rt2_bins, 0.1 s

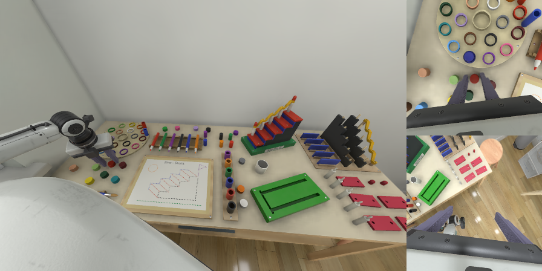R 329 -419 1107, 16 -5 -99, -26 -97 0, 128. L 262 580 774, 13 16 -98, 78 -62 0, 37. Base. Head 29 43. Camera 143 40 1276, 64 35 -68, 48 -88 0

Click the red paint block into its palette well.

0 128 128 128 128 128 128 0 128 128 128 128 128 128 255 128 128 128 128 128
